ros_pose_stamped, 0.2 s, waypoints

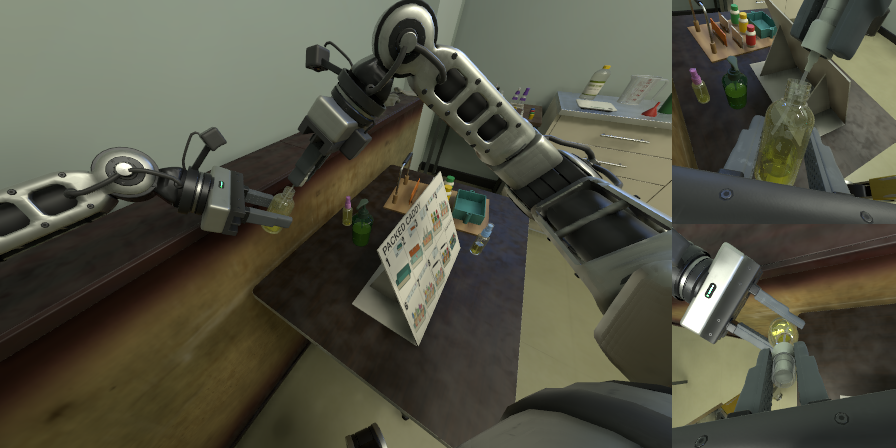R 440 -81 351, 23 56 -80, 72 -65 -24, 21. L 453 -39 275, 1 -85 -52, -100 1 -5, 38. Base. Head -19 41. Camera 120 -27 528, 71 -25 -66, -33 -95 0
right_pose: {position: {x: 0.4404, y: -0.0808, z: 0.3511}, orientation: {x: -0.880, y: -0.353, z: -0.224, w: 0.226}}
right_gripper: {position: 0.0206}
left_pose: {position: {x: 0.4530, y: -0.0387, z: 0.2748}, orientation: {x: 0.603, y: -0.629, z: 0.359, w: 0.334}}
left_gripper: {position: 0.0377}
base: {forward: 0.0000, left: 0.0000, turn_left: 0.000}
head: {pan: -0.332, tilt: 0.721}

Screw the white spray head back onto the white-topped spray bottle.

right_pose: {position: {x: 0.4430, y: -0.0732, z: 0.3401}, orientation: {x: -0.880, y: -0.352, z: -0.226, w: 0.226}}
right_gripper: {position: 0.0000}
left_pose: {position: {x: 0.4530, y: -0.0387, z: 0.2748}, orientation: {x: 0.607, y: -0.627, z: 0.357, w: 0.333}}
left_gripper: {position: 0.0000}
base: {forward: 0.0000, left: 0.0000, turn_left: 0.001}
